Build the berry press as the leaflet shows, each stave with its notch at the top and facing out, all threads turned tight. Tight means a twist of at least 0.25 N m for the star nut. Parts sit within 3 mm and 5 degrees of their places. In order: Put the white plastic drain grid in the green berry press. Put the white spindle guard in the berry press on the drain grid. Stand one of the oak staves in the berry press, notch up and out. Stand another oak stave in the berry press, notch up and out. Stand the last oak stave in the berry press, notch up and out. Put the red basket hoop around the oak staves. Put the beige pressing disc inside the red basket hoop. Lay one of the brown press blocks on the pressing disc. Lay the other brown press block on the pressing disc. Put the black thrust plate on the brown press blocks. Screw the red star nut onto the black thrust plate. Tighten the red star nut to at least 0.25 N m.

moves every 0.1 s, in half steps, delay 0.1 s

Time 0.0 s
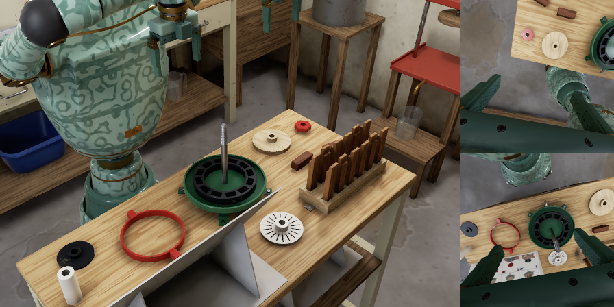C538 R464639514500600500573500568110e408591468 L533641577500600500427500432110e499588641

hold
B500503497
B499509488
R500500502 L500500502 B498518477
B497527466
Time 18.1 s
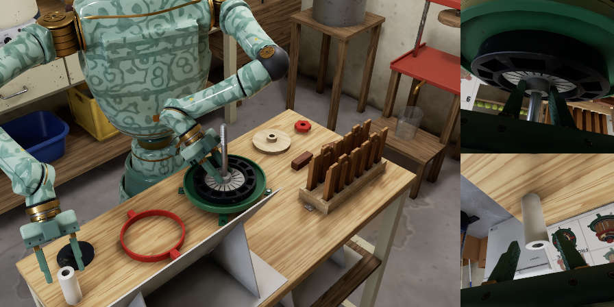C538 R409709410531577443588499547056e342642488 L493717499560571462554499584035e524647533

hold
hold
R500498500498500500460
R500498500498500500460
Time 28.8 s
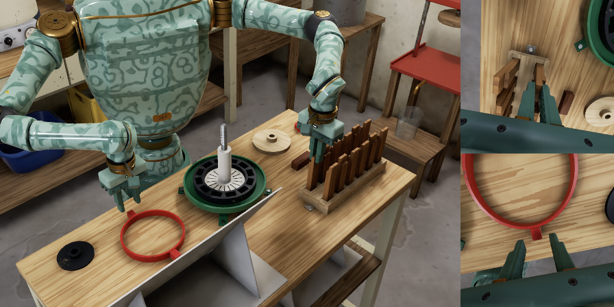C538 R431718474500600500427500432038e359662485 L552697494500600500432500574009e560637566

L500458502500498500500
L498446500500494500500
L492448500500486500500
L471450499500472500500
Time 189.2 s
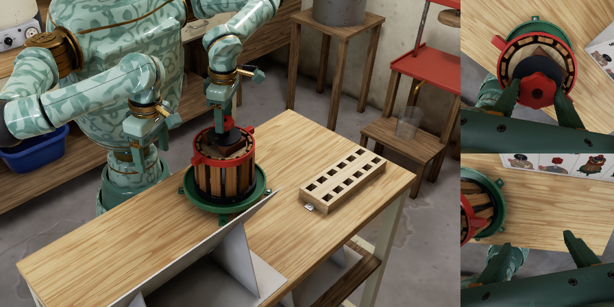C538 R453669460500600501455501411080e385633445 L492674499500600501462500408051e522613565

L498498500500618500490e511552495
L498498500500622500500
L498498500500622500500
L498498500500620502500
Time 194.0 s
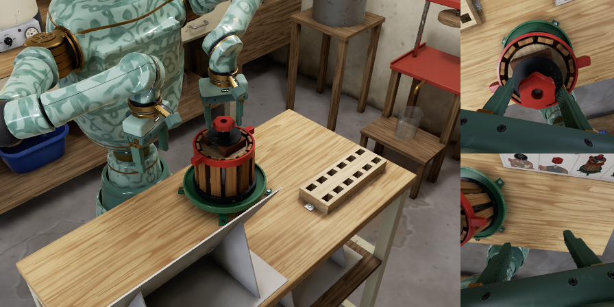C538 R453669460500600501455501411080e385633445 L492674500500600501405500468066e514599566

L498498500500404500500e502502501
L498500500500434500460
L498500500500486500460
L500500500500538500460
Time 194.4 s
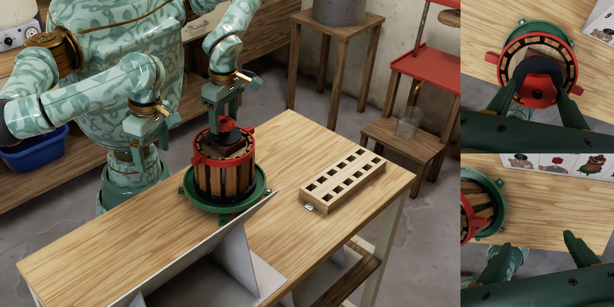C538 R453669460500600501455501411080e385633445 L492674500499600501440500420051e514599566

L500498502500582500490
L500498502500608500490
L500500502500618500490
L499500502500620500500
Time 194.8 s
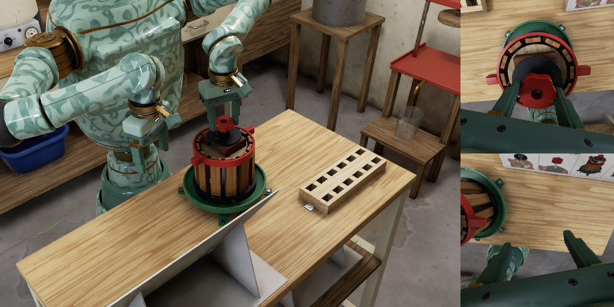C538 R453669460500600501455501411080e384633445 L492674500500600501405500470051e517605566

L499500502500620502500
L499500502500620502500
L499500502500620502500
L499500502500620502500
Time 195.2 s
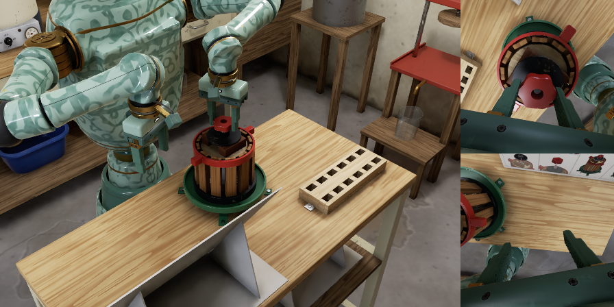C538 R453669460500600501455501411080e384633445 L492674499500600501416500554051e522615565

L499500502500620502500
L499500502500620502500
L499500502500620500500
L499500502500620500500
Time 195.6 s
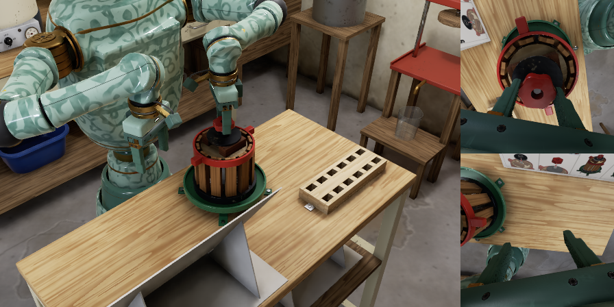C538 R453669460500600501455501411080e384633445 L492674499500600500488500599051e524625564

L499500502500620500500
L499500502500620500500
L499500502500620500500
L499500502500620500500e491550490
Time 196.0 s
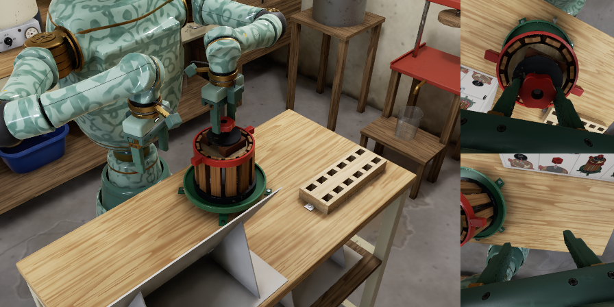C538 R453669460500600501455501411080e384633445 L492674499500600500568500573051e524634563

L499500502500620500500e492538492
L499498502500620500500e495516495
L499498502500620500500e498504499
L499498502500620500500e500498500
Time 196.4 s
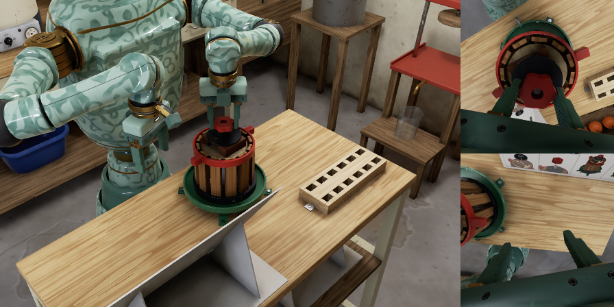C538 R453669460500600501455501411080e385633445 L492674499500600500600500494051e522641561

L499498502500622500500e500498500
L499498502500616500500
L499498502500596500500
L499498502500570500500
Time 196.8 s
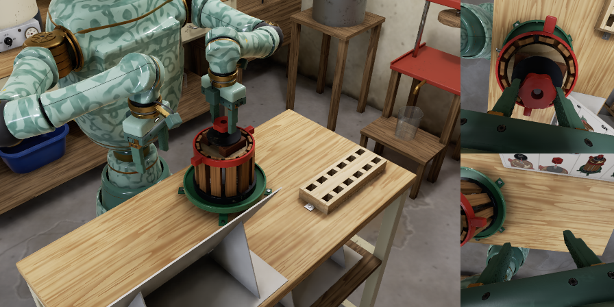C538 R453669460500600501455501411080e384633445 L492675499499600500562500421051e522643561

L499498502500538500500
hold
hold
L499498502500476500515
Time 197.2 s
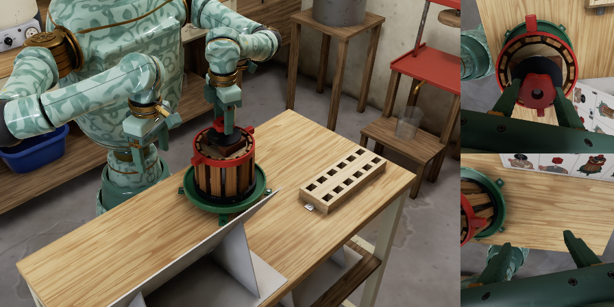C538 R453669460500600501455501411080e384633445 L492675499499600500541500409051e521645560

L499498502500448500500
L500498502500416500500
L500498500500392500500
L500498500500382500500
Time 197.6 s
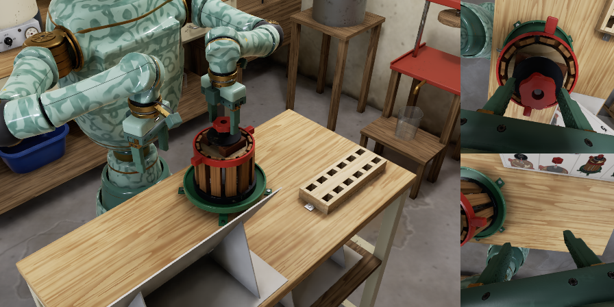C538 R453669460500600501455501411080e384633445 L492675499499600500576500435066e522642561

L500498500500380500500
L499498502500380500500
L499498502500380500500
L500498500500380500500
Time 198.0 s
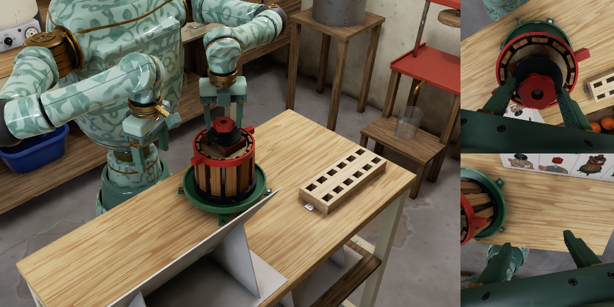C538 R453669460500600501455501411080e384633445 L492675500500600500598500517066e524631563

L500498500500380500500
L500498500500380500500
L499498502500380500500
L499498502500380500500
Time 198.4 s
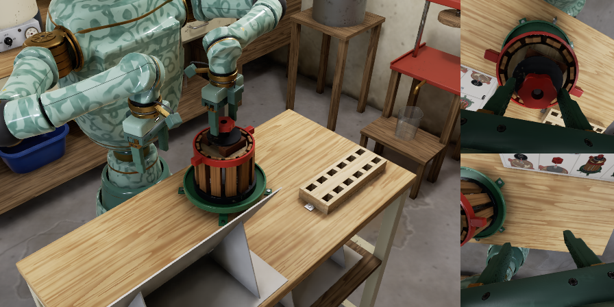C538 R453669460500600501455501411080e384633445 L492675499500600501549499587066e523621564

L499498502500380500500
L500498500500382500500
L500498500500382500500
L500500500500380500500
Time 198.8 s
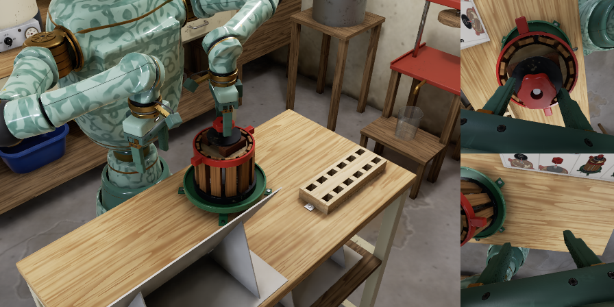C538 R453669460500600501455501411080e384633445 L492675499500600501465499594066e521612565

L499498502500380500500
L499498502500380500500
L498498500500380500500
L500498500500380500500e482474501
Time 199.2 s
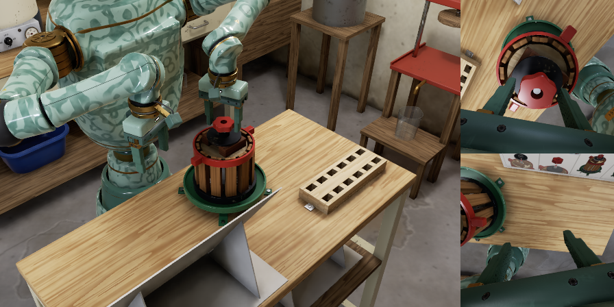C538 R453669460500600501455501411080e384633445 L492675500500600501406499533066e516603566

L500498502500384500500e492488502
L500500502500404500500e500500500
L500498500500434500460
L498498500500486500460e509510502
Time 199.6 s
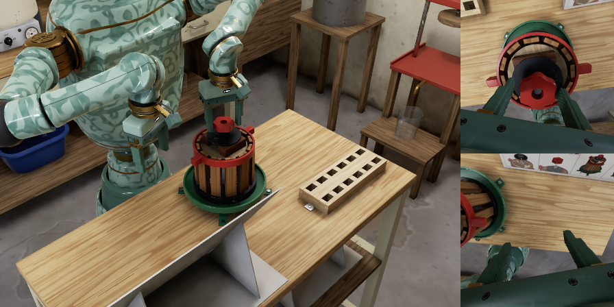C538 R453669460500600501455501411080e385633445 L492675500500600501409500459066e514599565

L499500502500534500460
L499500502500576500490
L499500502500602500490
L499500502500612502490
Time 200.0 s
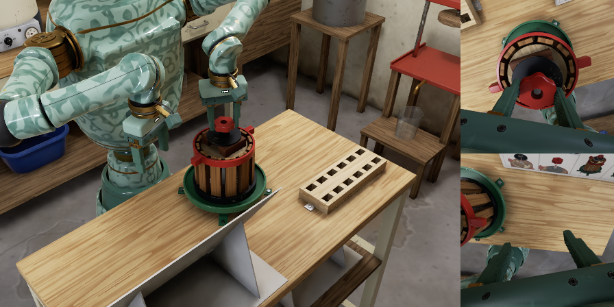C538 R453669460500600501455501411080e384633445 L492675499500600501401500488051e516603565

L499500502500614500500
L499500502500614500500
L499500502500614502500
L499500502500614500500e511540495
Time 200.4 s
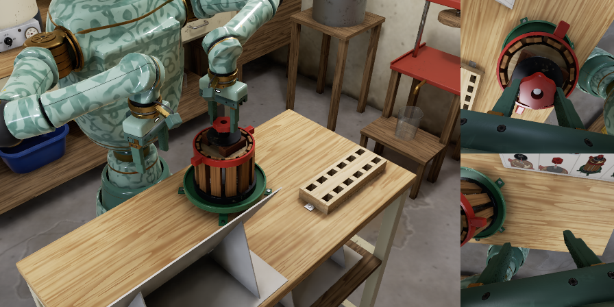C538 R453669460500600501455501411080e384633445 L492675499500600501424499565051e521613565

L499500502500614500500
L499500502500612500500
L499500502500612500500
L499500502500612500500
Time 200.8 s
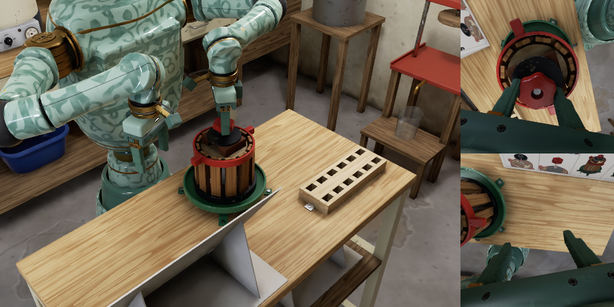C538 R453669460500600501455501411080e384633445 L492675499500600500496500600051e523621565

L499500502500614500500
L499500502500614500500
L499500502500612500500
L499500502500612500500
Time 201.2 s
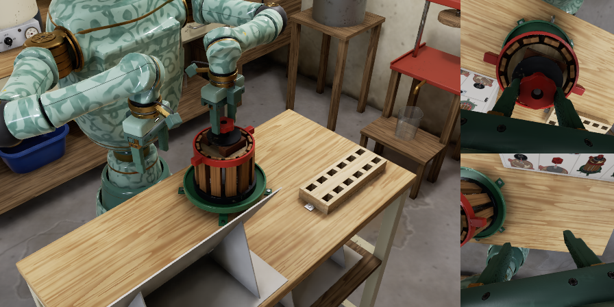C538 R453669460500600501455501411080e384633445 L492675499500600500571500571051e524630563

L499500502500612500500
L499500502500612500500e491546490
L499500502500612500500e492536492
L499500502500612500500e495516495
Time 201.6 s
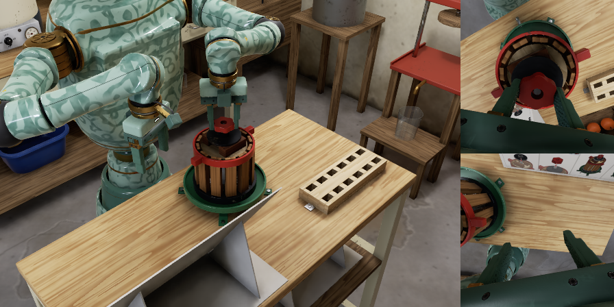C538 R453669460500600501455501411080e384633445 L492675499500600500600500497051e523639562

L498500500500612500500e498502499
L499500502500612500500
L499500502500610500500
L499500502500590500500
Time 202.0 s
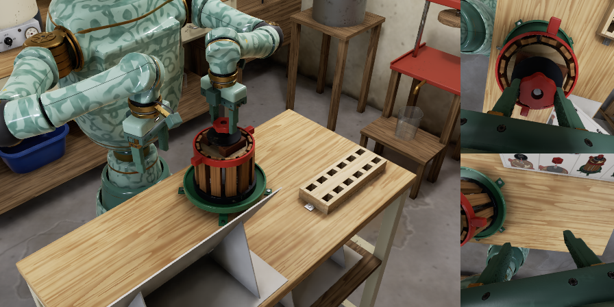C538 R453669460500600501455501411080e384633445 L492675499499600500566500425051e522642561

L499500502500566500500
L499498502500536500500
hold
hold
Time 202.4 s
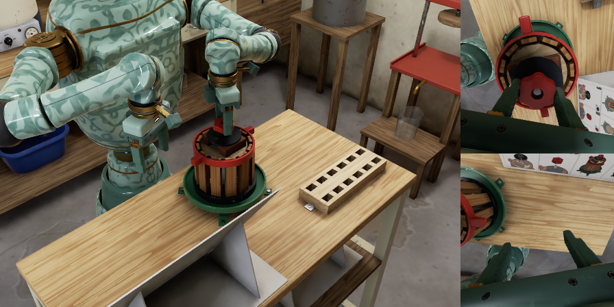C538 R453669460500600501455501411080e385633445 L492675499499600500531500405051e521647560

L499498502500476500515
L499498502500448500500
L498498500500416500500
L500500500500394500500
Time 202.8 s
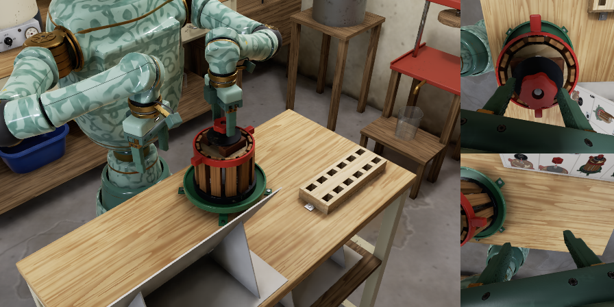C538 R453669460500600501455501411080e385633445 L491675500499600500553500415066e521645561

L500500500500384500500
L500498502500382500500
L500498502500382500500
L498498500500382500500
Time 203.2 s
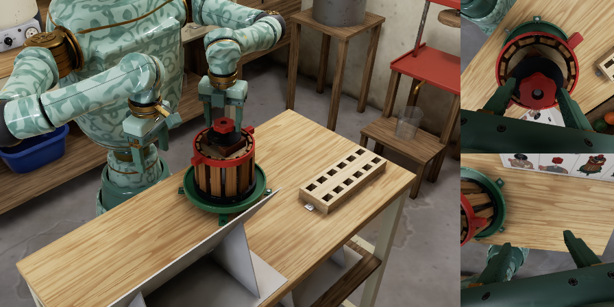C538 R453669460500600501455501411080e384633445 L492675499500600500599500484066e524636562

L498498500500382500500
L500498502500382500500
L500498502500382500500
L500498502500382500500
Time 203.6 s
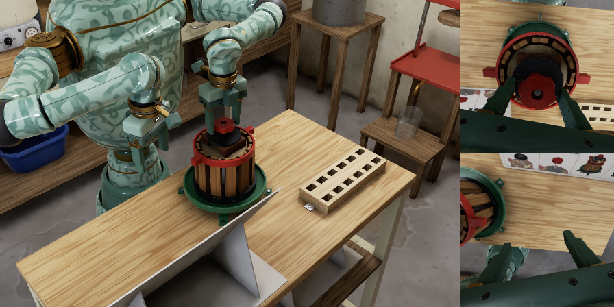C538 R453669460500600501455501411080e384633445 L492675500500600501577500564066e524626564

L498498500500382500500
L498498500500384500500
L500498500500384500500
L500498502500382500500
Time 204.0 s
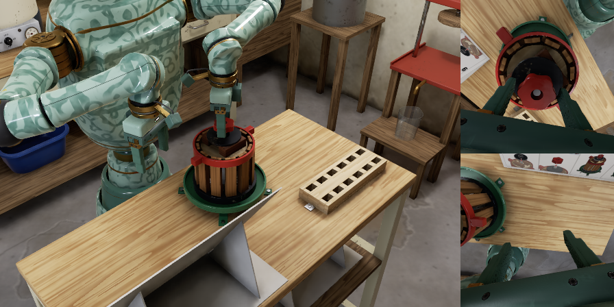C538 R453669460500600501455501411080e385633445 L492675499500600501502499600066e522616565

L499498502500382500500
L498498500500382500500
L498498500500382500500
L500498502500382500500
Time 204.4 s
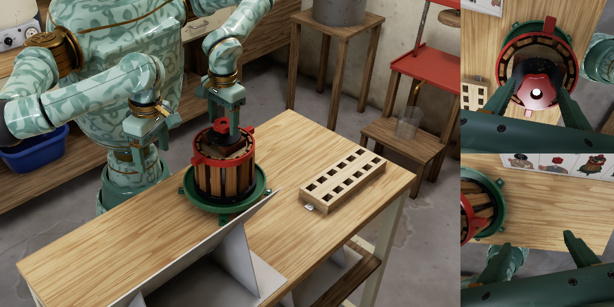C538 R453669460500600501455501411080e385633445 L492675500499600501425499566066e519607565

L500498502500382500500
L500498500500382500500e479472499
L500498500500382500500e492490500
L500500502500382502500e500500500
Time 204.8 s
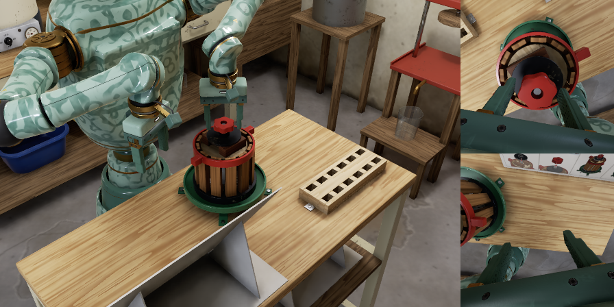C538 R453669460500600501455501411080e385633445 L492675500500600500401500486066e514599565

L500500502500382502500e500500498
L499498502500386500500e500500498
L498498500500406500500e504504501
L500500500500436500460e506508500
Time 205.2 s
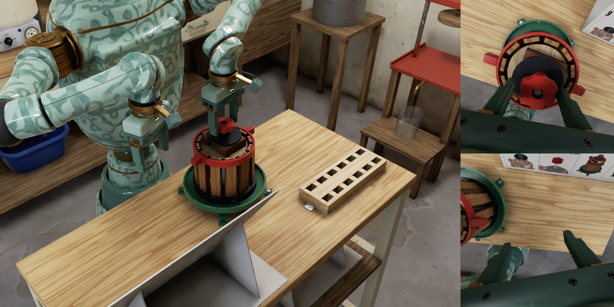C538 R453669460500600501455501411080e385633445 L492675500499600501444500417066e514599565

L500500500500486500460
L499500502500536500460
L499500502500580500490
L499500502500608500490
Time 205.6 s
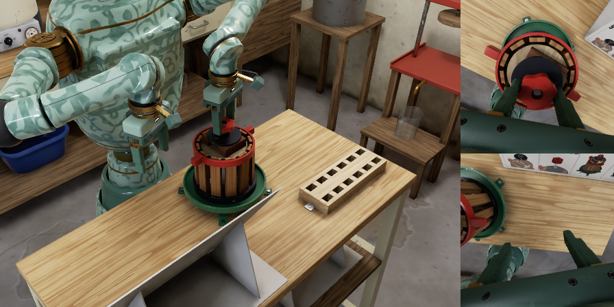C538 R453669460500600501455501411080e384633445 L492675499499600501443500418051e515601566

L499500502500620500490
L499500502500620500500
L499500502500620500500
L499500502500620500500
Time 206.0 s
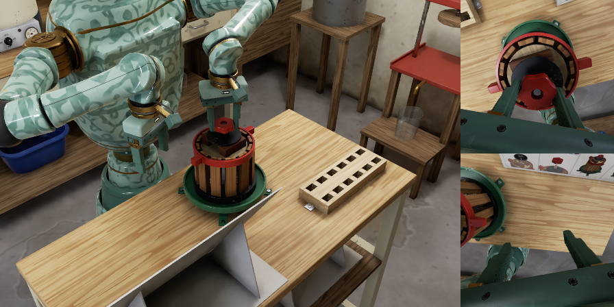C538 R453669460500600501455501411080e384633445 L492675499499600501401500488051e520611565

L499500504500620500500
L499500504500620500500
L499500504500620500500
L499500502500618500500
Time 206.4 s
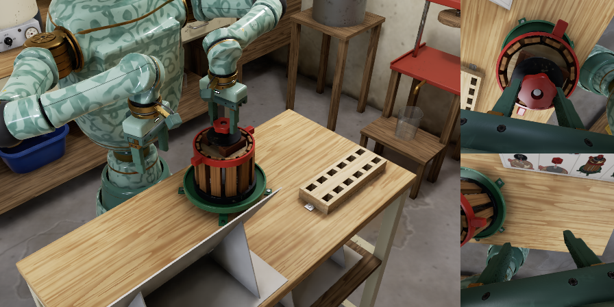C538 R453669460500600501455501411080e384633445 L492676499500600501427499568051e523620565

L499500502500620500500
L499500502500620500500
L499500502500618500500
L499500502500618500500e496550493
